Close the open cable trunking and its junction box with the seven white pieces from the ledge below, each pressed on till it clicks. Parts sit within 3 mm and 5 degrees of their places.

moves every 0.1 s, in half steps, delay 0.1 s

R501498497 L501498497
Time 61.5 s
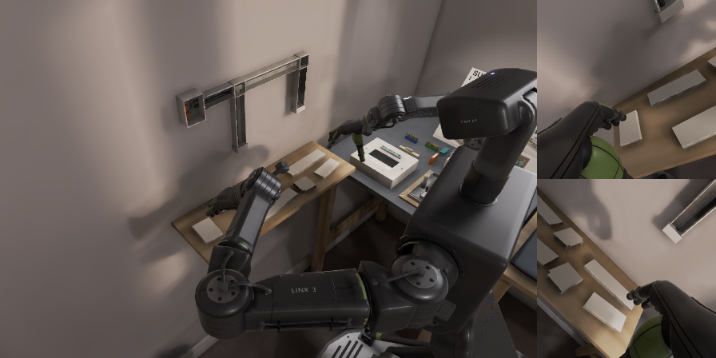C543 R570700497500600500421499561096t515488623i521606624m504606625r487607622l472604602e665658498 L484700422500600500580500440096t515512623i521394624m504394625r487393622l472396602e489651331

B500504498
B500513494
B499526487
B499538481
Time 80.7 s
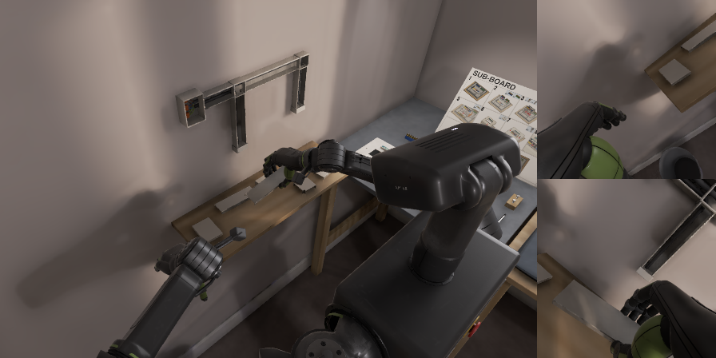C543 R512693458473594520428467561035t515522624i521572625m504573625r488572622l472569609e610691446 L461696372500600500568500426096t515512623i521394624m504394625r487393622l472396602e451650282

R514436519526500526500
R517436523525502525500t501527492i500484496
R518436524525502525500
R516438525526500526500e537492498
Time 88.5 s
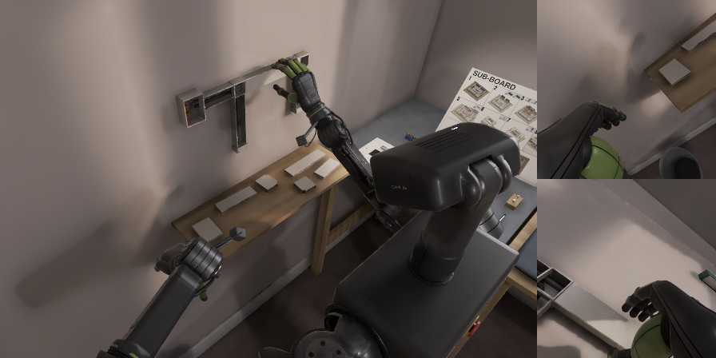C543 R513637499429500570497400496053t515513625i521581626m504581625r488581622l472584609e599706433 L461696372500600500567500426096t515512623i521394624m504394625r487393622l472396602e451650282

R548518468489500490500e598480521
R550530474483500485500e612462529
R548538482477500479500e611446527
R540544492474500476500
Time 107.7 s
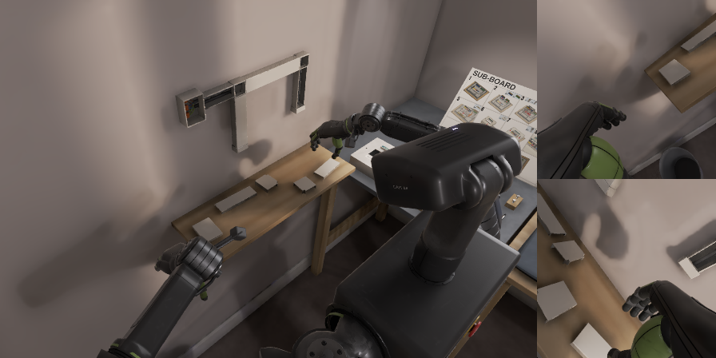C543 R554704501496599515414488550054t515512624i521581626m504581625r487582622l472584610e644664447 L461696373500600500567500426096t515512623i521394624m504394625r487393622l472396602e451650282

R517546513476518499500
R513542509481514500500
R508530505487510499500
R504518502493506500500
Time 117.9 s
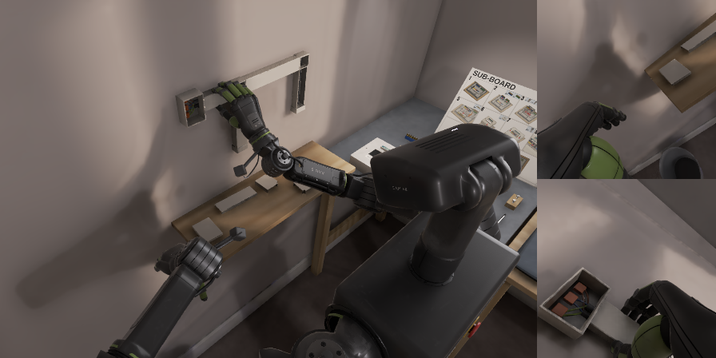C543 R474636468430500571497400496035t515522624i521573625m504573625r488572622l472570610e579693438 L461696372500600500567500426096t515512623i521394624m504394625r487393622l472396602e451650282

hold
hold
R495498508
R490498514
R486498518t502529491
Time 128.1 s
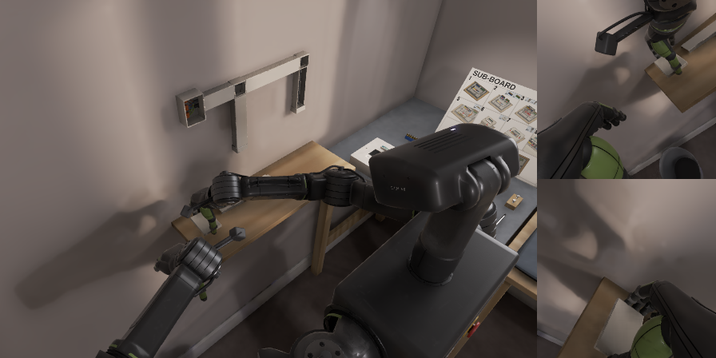C543 R462712432499600501438499578072t514505625i521591626m504591625r488591622l473588609e553676429 L461696372500600500568500426096t515512623i521394624m504394625r487393622l472396602e450650282

R511444498520498516500
R512436497524498520500e513482520
R513432499528498525500
R513432499529498527500
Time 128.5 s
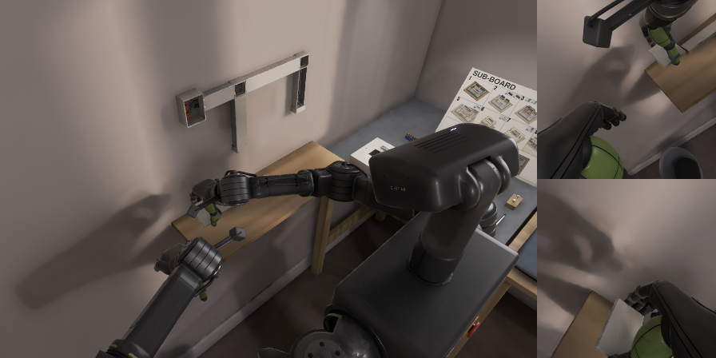C543 R463701432488598515438481576072t514504625i521591626m504591625r488591622l473588609e556674433 L461696372500600500567500426096t515512623i521394624m504394625r487393622l472396602e450650282

R516436499529498524500
R515434502529498524500t502547490i499475498
R515434502528498525500
R517434504528498525500e513480518
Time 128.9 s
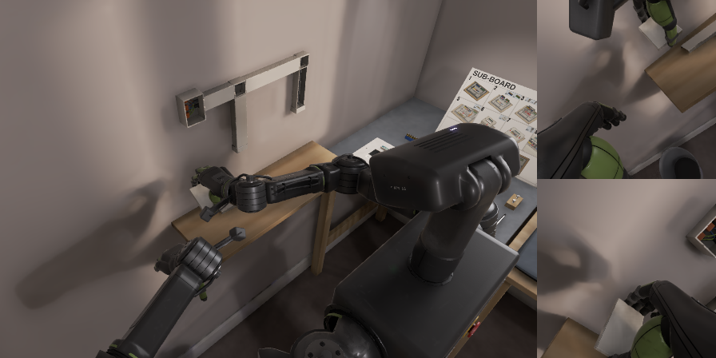C543 R465686433469588536443453567072t514505625i521591626m504591625r488591622l473588609e560672437 L461696372500600500567500426096t515512623i521394624m504394625r487393622l472396602e451650282

R517436504529498524500e513478518
R515436505530498526500e515484517
R515438505529498527500e513486513
R514436508529498524500t503546491m501484498r500493500e514482515
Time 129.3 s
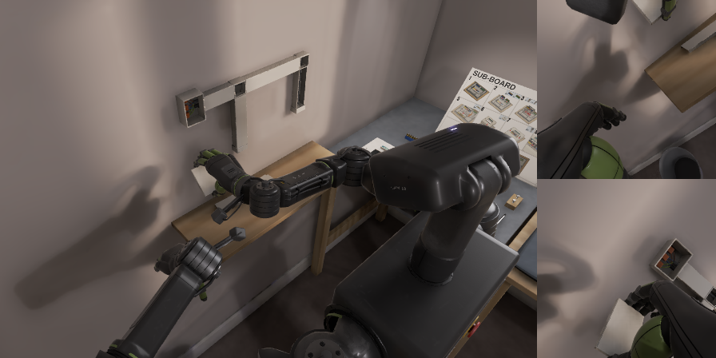C543 R467672434454571553453430553072t514504625i521591626m504591625r488591622l473589609e563668440 L461696372500600500568500426096t515512623i521394624m504394625r487393622l472396602e450650282

R514436510529498524500e513482513
R512438511528498525500e516486514
R510438513529496527500e515486512
R510440515529498524500e515484512
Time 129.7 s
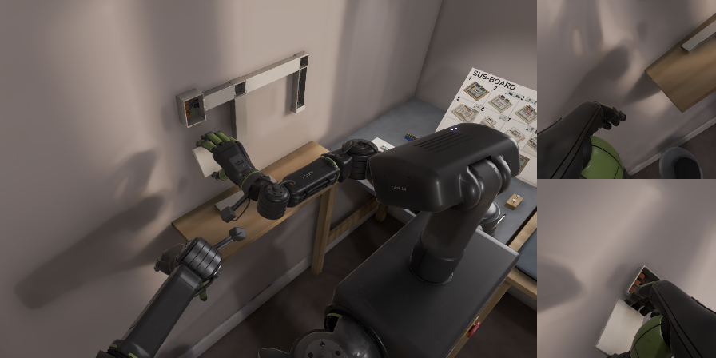C543 R469657436442548566467412535072t515504625i521591626m504591625r487591622l473589609e566664443 L461696372500600500567500426096t515512623i521394624m504394625r487393622l472396602e451650282

R507440519529498524500e515484512
R501442525529498527500e514486510
R497450530528498525500e509490506
R491456531525498522500e505490504
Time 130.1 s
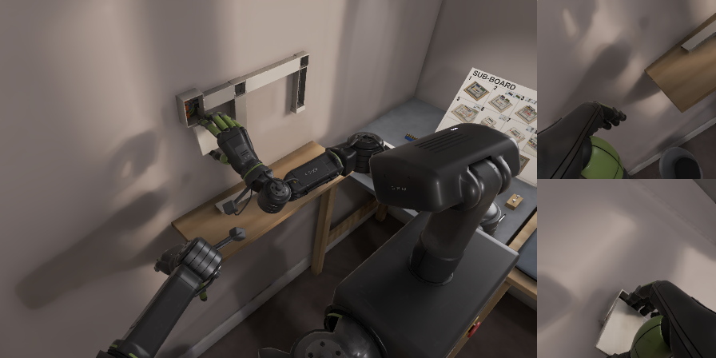C543 R470644441434521572484402514072t515504625i521591626m504591625r487591622l473589609e570661446 L461696372500600500568500426096t515512623i521394624m504394625r487393622l472396602e451650282

R487468529520498516500e501494502
R489480524512498511500e497494499
R492490517507498507500e496500498
R498494508e496500498
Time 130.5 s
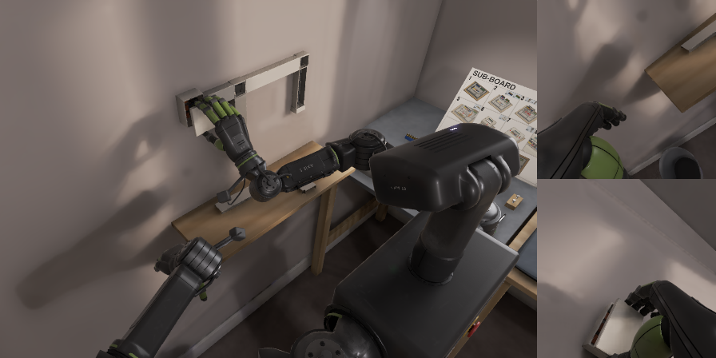C543 R467636447432502573496400498072t515504625i521591626m504591625r487591622l473589609e570659447 L461696372500600500568500426096t515512623i521394624m504394625r487393622l472396602e451650282

hold
hold
hold
R498494504497504502500
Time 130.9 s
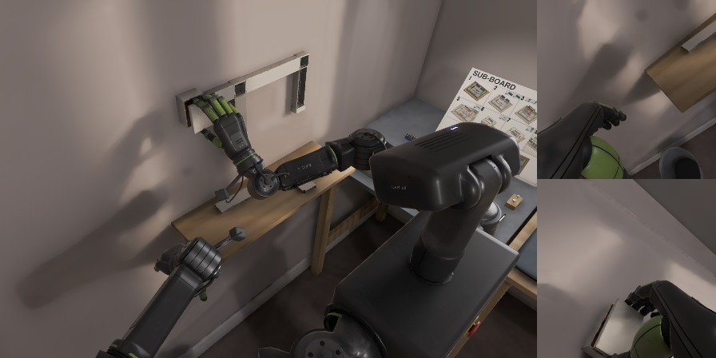C543 R466636448432500573497400497072t515504625i521591626m504591625r487591622l473589609e570659447 L461696372500600500568500426096t515512623i521394624m504394625r487393622l472396602e451650282

R494494506495506503500
R493496507
R495496508
R496496509
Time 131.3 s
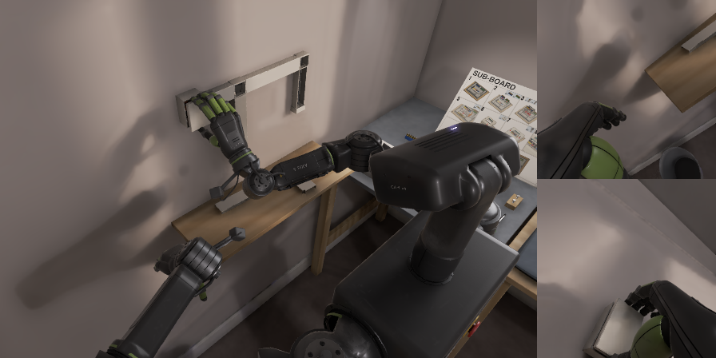C543 R464635450433501575498400499072t515504625i521591626m504591625r487591622l473589609e568660445 L461696372500600500568500426096t515512623i521394624m504394625r487393622l472396602e451650282

R498496508
R499498506
R498498504
R498498504
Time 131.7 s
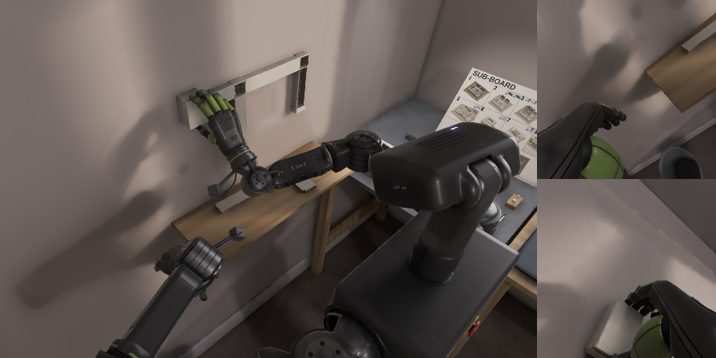C543 R463635451433500575498400499072t515504625i521591626m504591625r487591622l473589609e567660445 L461696372500600500568500426096t515512623i521394624m504394625r487393622l472396602e450650282

R500498504
hold
Rt502547490r500493500
hold
hold
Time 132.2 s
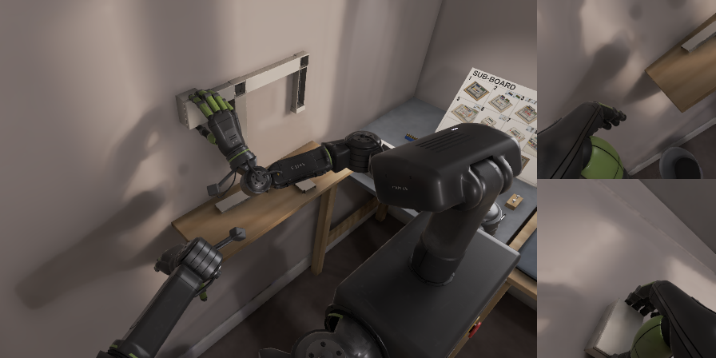C543 R463635451433500575498400499071t515504625i521591626m504591625r487591621l473589609e567660445 L461696372500600500568500426096t515512623i521394624m504394625r487393622l472396602e451650282

R496498509t502546491
R491498513
R487498517
R482498523
R479500527t503547491i500478499m500486499r501493500
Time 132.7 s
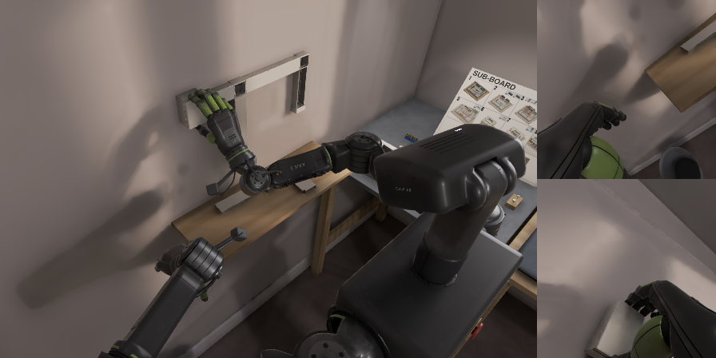C543 R463635452433500574499400499072t515503625i520589626m504590625r487590621l473589609e566660444 L462696372499600501567501426096t515512623i521394624m504394625r487393622l472396602e451650282

R479502530
Rt504545492i500480499m501488499
Rt503543493i500481499m501489499
R488502519t503541494i500483500
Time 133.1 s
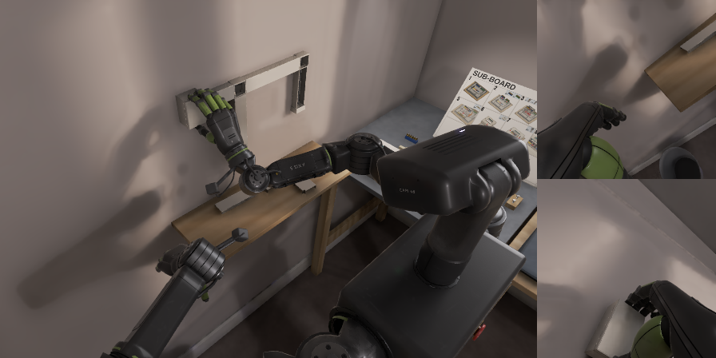C543 R462635452433500574499400499072t514502624i520588625m503589624r487589621l473589609e566660444 L462696372499600501567501426096t515512623i521394624m504394625r487393622l472396602e451650282

R496502512t503539495i500485500m501491500e505492504
R500502507t503536496i500486500e505494504
R506500501t503535497i500486500m501491500r500495500e505496504
R506500499t502534497
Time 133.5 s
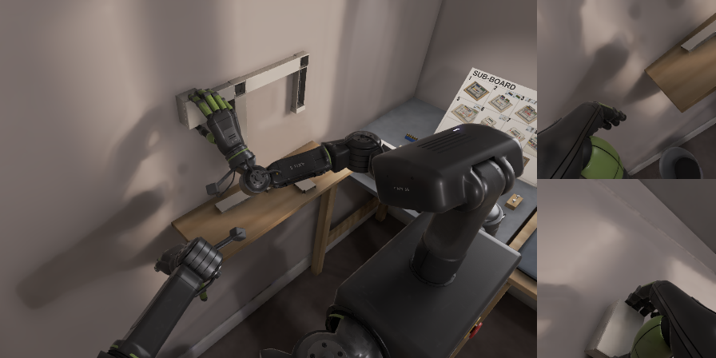C543 R463635452433500575499400499072t515502624i520589626m504589625r488589621l473589609e566660445 L461696372500600500568500426096t515512623i521394624m504394625r487393622l472396602e450650282

R505500497
Rt501535496i500483500m500489499
Rt502538495i500482500m500488499
Rt502539494i500480499
Rt502540494m501487498
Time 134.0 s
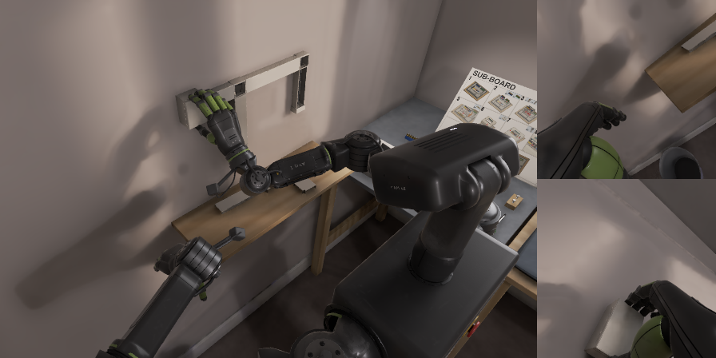C543 R463635452433500575498400499072t515503625i520590626m503590625r487590621l473589609e567659445 L461696372500600500568500426096t515512623i521394624m504394625r487393622l472396602e450650282

R506498499498500501500t501530497i500485500m501490499r500495500
Rt500510500i500495500m500497500r500498500
Rt500499500i500501500m500501500r500501500l500501500
Rt500497500i500503500m500503500r500503500
Rt500496500i500504500m500504500r500504500l500503499
Rl500504499
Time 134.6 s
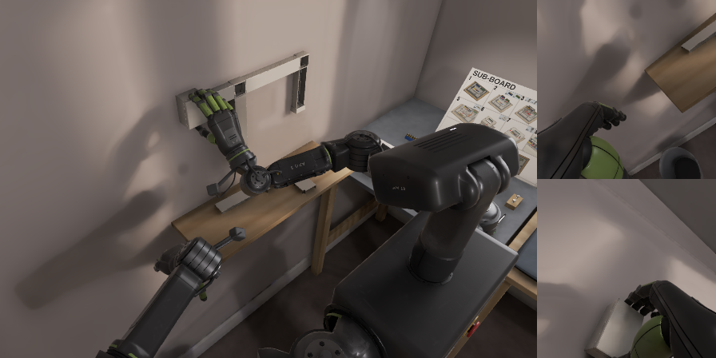C543 R463635451433500575499400499077t515501624i521593625m504593625r487592621l472590609e567659445 L461696372500600500568500426096t515512623i521394624m504394625r487393622l472396602e451650282

Rt500498500i500501500r500503500l500507497
hold
Rl500503499
R505498497l500500501
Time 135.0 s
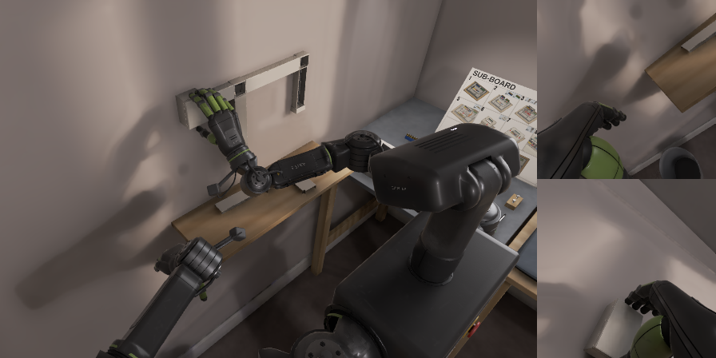C543 R463635451433500575499400499082t515498624i521595625m504595625r487596621l473596606e567660445 L461696372500600500568500426096t515512623i521394624m504394625r487393622l472396602e451650282

R511498491t500506500i500495500m500494500r500494500l500489503
R522498482t500512500i500488500m500488500r500488500l500492503
R534498472t500512500i500489500m500488500r500488500l500490502
R549502458499500498500t500511500i500504500m500489500r500489500l500493500e514504508
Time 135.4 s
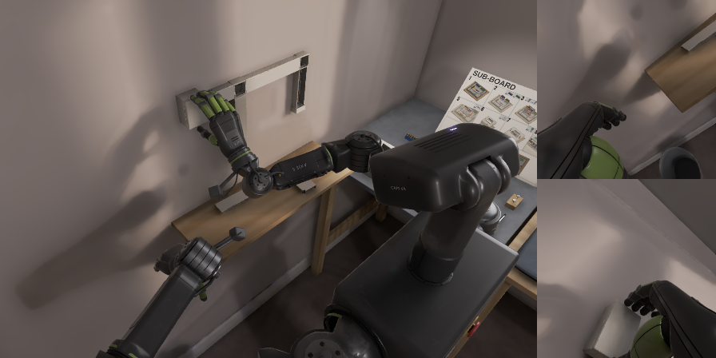C543 R465635449433500575499400499071t515504625i521590626m504590625r487590621l472589609e568660445 L461696372500600500568500426096t515512623i521394624m504394625r487393622l472396602e451650282

R561508447496500498500t500510500i500496500m500497500r500494500l500495500e518504510
R568514446491500494500t500502500i500496500m500497500l500498500e521508511
R566520451486500490500t500504500i500498500m500497500e520514509
R561524462480500484500t502523495i500491499m500492498e516512507
